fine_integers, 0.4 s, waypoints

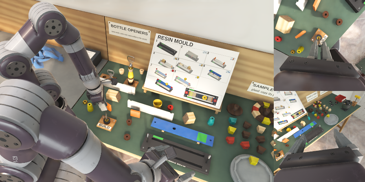R 382 -233 338, 81 18 -55, 24 -97 4, 94. L 277 213 140, 19 -6 -98, -31 -95 0, 15. Base. Camera 144 -449 961, 28 62 -73, 92 -39 2
38152,-23326,33825,-26803,-3594,-14426,9400,27708,21317,14045,30550,-4907,3140,1529,0,0,0

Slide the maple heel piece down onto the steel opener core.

38123,-23329,33836,-26802,-3596,-14431,9400,28281,23419,18201,30516,-5038,3300,3404,-4,-1,0
